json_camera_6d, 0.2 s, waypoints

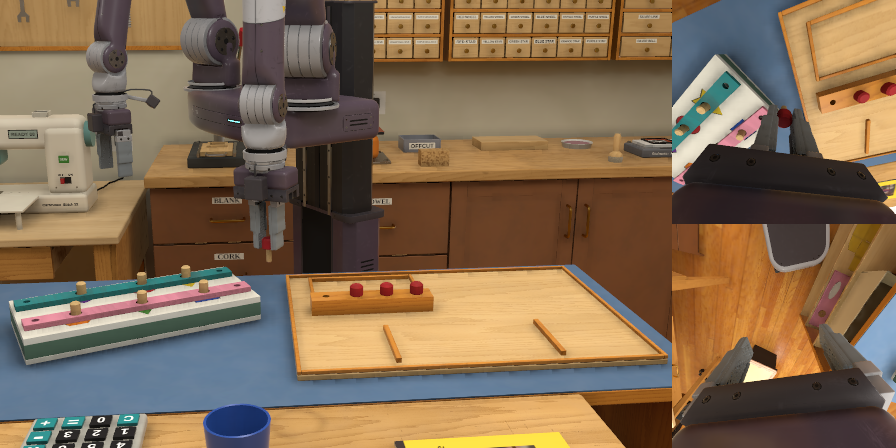R -462 -120 1663, 0 96 27, 59 22 -77, 94. L -111 27 1310, 2 96 28, 92 9 -37, 20. Base. Camera 501, 0 -96 -27
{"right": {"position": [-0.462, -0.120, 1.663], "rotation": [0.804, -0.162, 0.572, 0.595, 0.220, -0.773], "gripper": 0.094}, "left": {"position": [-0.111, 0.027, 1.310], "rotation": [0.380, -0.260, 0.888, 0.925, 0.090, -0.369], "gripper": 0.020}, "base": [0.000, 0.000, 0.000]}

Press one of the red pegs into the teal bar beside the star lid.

{"right": {"position": [-0.462, -0.120, 1.663], "rotation": [0.804, -0.161, 0.573, 0.595, 0.219, -0.773], "gripper": 0.094}, "left": {"position": [-0.162, 0.022, 1.334], "rotation": [0.381, -0.260, 0.887, 0.924, 0.102, -0.367], "gripper": 0.000}, "base": [0.000, 0.000, 0.000]}
